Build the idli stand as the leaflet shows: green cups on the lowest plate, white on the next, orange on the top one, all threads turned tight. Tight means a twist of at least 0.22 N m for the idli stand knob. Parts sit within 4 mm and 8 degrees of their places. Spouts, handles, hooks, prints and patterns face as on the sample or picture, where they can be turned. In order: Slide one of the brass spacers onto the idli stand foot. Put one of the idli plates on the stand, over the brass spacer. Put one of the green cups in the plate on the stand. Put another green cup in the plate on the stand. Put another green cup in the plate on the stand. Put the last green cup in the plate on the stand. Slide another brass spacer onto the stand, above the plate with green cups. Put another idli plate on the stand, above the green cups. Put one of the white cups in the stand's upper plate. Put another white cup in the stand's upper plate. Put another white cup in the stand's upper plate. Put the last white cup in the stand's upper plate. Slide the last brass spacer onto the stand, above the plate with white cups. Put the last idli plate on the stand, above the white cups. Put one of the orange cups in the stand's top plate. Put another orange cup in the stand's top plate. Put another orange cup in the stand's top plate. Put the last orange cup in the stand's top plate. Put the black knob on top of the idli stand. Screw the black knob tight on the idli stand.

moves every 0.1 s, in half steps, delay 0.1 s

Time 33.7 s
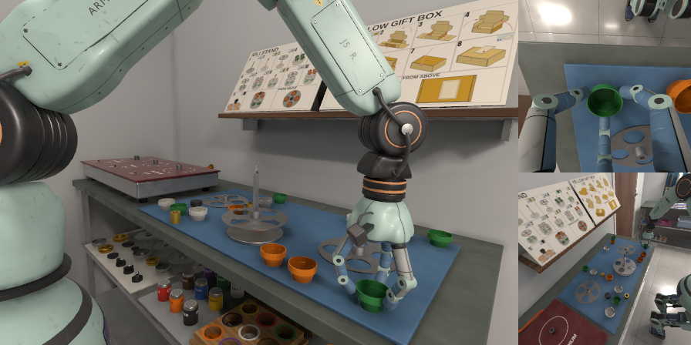C509 R545556351500600500469500595051t500466646i529516647m471517647e486431349

hold
R500494500
R498484502
R491470515500498500500
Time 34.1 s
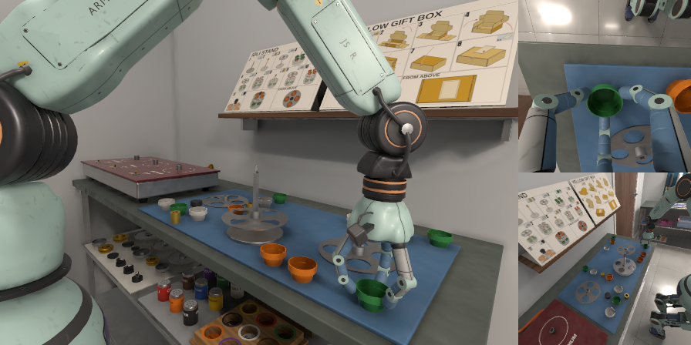C509 R545556351500600500469500595048t500468646i528516646m472516646e485431349

R479458534
R465454553500496500500
R454456570502494502500
R449464581502494504500
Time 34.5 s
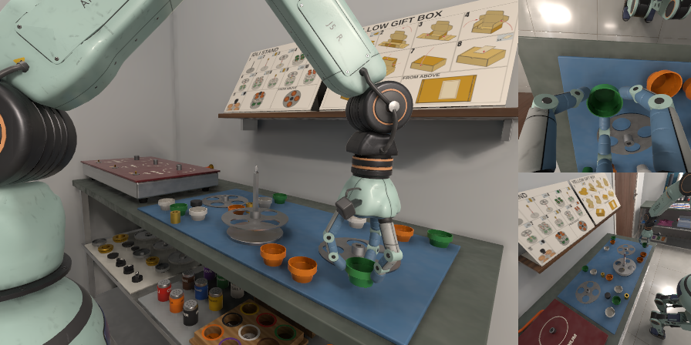C509 R541548358500600500467500595048t500468646i528516646m472516646e478426351

R449470583502494504500
R447474583502492502500
R445478585502492502500
R445484585504492504500
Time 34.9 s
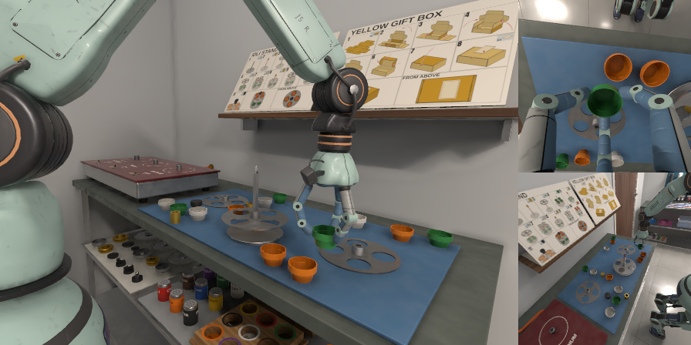C509 R530540377499600502462498593048t500468646i528516646m472516646e469420356

R445488585504492504500
R446492587
R444498589502496502500
R449506581
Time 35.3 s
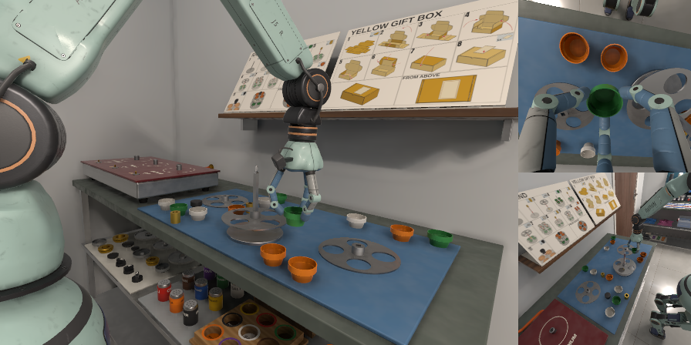C509 R517538396497600503458496591048t500468646i528516646m472516646e462419361

R454512572
R465516557
R477516534
R487510517
